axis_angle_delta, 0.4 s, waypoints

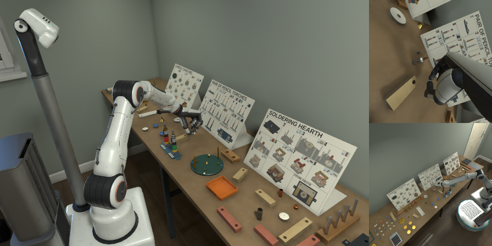R 567 528 36, 22 -30 -93, 82 57 1, 0, tips 24 51 155, 26 78 157, 9 62 96, -14 58 85, -30 57 77. Base. Camera 153 -734 827, 24 85 -48, 95 -30 -7

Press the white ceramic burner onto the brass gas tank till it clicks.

position: -0.8 -0.3 9.4; rotation: -0.53 0.34 -0.78 0.6; thumb: 0.1 0.3 -0.1; index: 0.0 -0.2 -0.1; middle: 0.0 0.1 0.0; ring: 0.0 0.1 0.0; little: 0.1 -0.1 0.0
base: 0.0 0.0 0.0
